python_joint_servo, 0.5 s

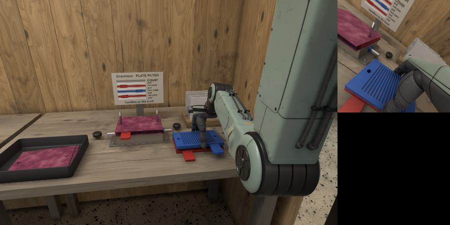R joints 70 -3 103 7 -62 -9, 283 -438 861, 3 0 -100, 47 -88 2, 115, tips 19 -13 147, 27 122 150, 5 121 150, -17 121 145. Torso joints 763. Base. Camera 158 280 1261, 32 -87 -37, -94 -35 0
arm.servo_j([1.226, -0.055, 1.791, 0.120, -1.083, -0.152])
arm.gripper.move(0.115)
arm.move_thumb(0.019, -0.013, 0.147)
arm.move_index(0.027, 0.122, 0.150)
arm.move_middle(0.005, 0.121, 0.150)
arm.move_ring(-0.017, 0.121, 0.145)
torso.move(0.763)
base.move(0.000, 0.000, 0.000)

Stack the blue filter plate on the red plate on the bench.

arm.servo_j([1.236, -0.056, 1.762, 0.149, -1.053, -0.177])
arm.move_thumb(0.019, -0.014, 0.147)
arm.move_index(0.027, 0.123, 0.150)
arm.move_middle(0.005, 0.122, 0.150)
arm.move_ring(-0.017, 0.122, 0.145)
